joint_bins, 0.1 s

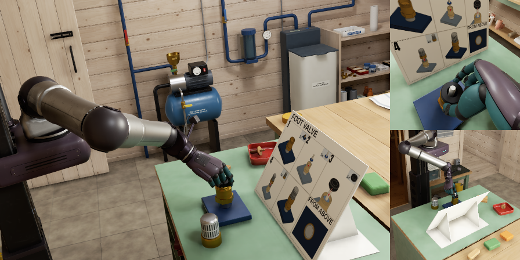R joints 73 92 58 118 23 -67 -36, 485 -153 113, 40 20 -90, 44 -90 0, 30, tips 16 15 124, 15 76 126, 6 45 63, -10 42 56, -22 42 51. Torso joints 899. Camera -14 -1262 805, 33 86 -39, 91 -40 -12

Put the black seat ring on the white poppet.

128 125 130 130 131 128 127 110 128 123 128 128 134 128 128 127 132 128 128 129 129 126 130 128
